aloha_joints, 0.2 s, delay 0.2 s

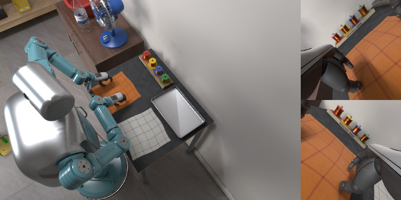R joints 44 -13 -92 84 -11 -92 87, 363 164 21, 21 3 -98, 97 11 21, 25, tips 15 19 124, 15 75 125, 6 43 74. L joints -12 78 -37 132 -19 -54 97, 340 342 21, 20 3 -98, -97 -12 -20, 24, tips 15 -20 124, 15 -74 126, 6 -43 75. Torso joints 324. Base. Camera 260 -483 1250, 20 41 -89, 89 -46 -2
[-0.210, 1.353, -0.639, 2.308, -0.323, -0.942, 1.688, 0.25, 0.015, -0.020, 0.124, 0.015, -0.074, 0.126, 0.006, -0.043, 0.075, 0.767, -0.219, -1.614, 1.469, -0.193, -1.605, 1.514, 0.26, 0.015, 0.019, 0.124, 0.015, 0.075, 0.125, 0.006, 0.043, 0.074, 0.324, 0.000, 0.000, 0.000]

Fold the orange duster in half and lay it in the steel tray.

[-0.148, 1.315, -0.634, 2.260, -0.257, -0.912, 1.618, 0.17, 0.016, -0.019, 0.125, 0.015, -0.075, 0.126, 0.006, -0.043, 0.075, 0.787, -0.228, -1.587, 1.412, -0.177, -1.555, 1.496, 0.26, 0.015, 0.019, 0.124, 0.015, 0.075, 0.125, 0.006, 0.044, 0.075, 0.324, 0.000, 0.000, 0.000]
